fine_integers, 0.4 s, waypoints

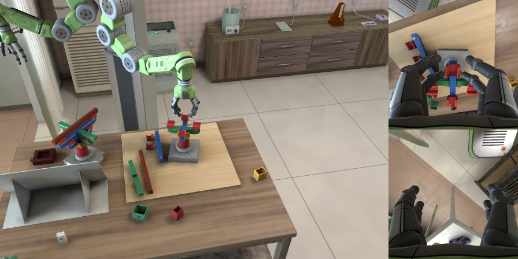R 299 -436 1016, 0 0 -100, 0 100 0, 126, tips 18 -74 147, 18 74 147, -18 74 147, -18 -74 147. L 88 565 975, -1 0 -100, -53 85 0, 46, tips 19 31 147, 18 -31 147, -18 -25 145, -18 25 145. Base. Camera 1084 1368 1937, -61 -46 -64, -60 80 0
29898,-43590,101622,-4,-31404,-3,12610,1842,-7385,14667,1842,7368,14672,-1842,7368,14672,-1842,-7367,14672,8775,56550,97514,8588,-30155,-15,4599,1864,3119,14674,1842,-3080,14668,-1842,-2539,14524,-1842,2533,14501,0,0,0

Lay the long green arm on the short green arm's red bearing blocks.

29899,-43608,101613,-3,-31395,-7,12610,1842,-7381,14668,1842,7362,14674,-1842,7362,14674,-1842,-7362,14674,13316,56224,101518,9540,-29889,70,4673,1864,3050,14669,1842,-3124,14664,-1842,-3131,14644,-1842,3131,14640,2,-5,-2
